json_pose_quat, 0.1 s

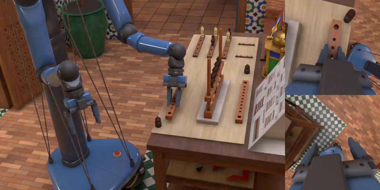R 417 -358 967, 27 -11 -96, -39 -92 0, 94. L 587 6 894, 15 -48 -87, -96 -30 -1, 28. Base. Camera 1334 -1190 1890, -50 66 -55, 83 56 -8
{"right": {"position": [0.417, -0.358, 0.967], "rotation": [0.029, 0.969, -0.199, 0.145], "gripper": 0.094}, "left": {"position": [0.587, 0.006, 0.894], "rotation": [0.152, 0.777, -0.574, 0.211], "gripper": 0.028}, "base": [0.000, 0.000, 0.000]}

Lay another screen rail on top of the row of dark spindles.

{"right": {"position": [0.417, -0.358, 0.968]}, "left": {"position": [0.591, 0.007, 0.938], "rotation": [0.145, 0.767, -0.579, 0.237], "gripper": 0.018}}
